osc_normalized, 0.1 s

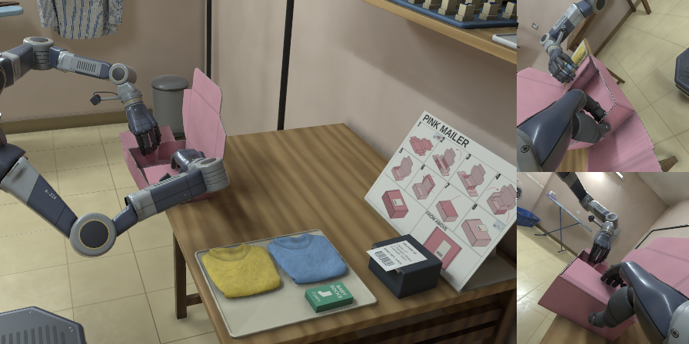R 545 -78 858, -3 53 -85, -4 85 53, 67, tips 15 6 125, 21 88 126, 4 88 125, -12 88 122, -27 90 109. L 497 152 835, 20 0 -98, -4 100 -1, 0, tips 16 -40 124, 20 -52 125, 6 -51 125, -12 -49 121, -28 -49 109. Base. Camera 222 -1327 1596, 36 80 -49, 92 -38 5

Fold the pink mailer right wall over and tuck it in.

[-0.013, 0.004, -0.017, -0.077, 0.005, -0.002, -0.39, 0.000, 0.000, 0.000, 0.000, 0.000, 0.000, 0.000, 0.000, 0.000, 0.000, 0.000, 0.000, 0.000, 0.000, 0.000, -0.001, 0.000, 0.002, 0.000, 0.000, 0.000, 1.00, 0.000, 0.000, 0.000, 0.000, 0.000, 0.000, 0.000, 0.000, 0.000, 0.000, 0.000, 0.000, 0.000, 0.000, 0.000, 0.000, 0.000, 0.000]
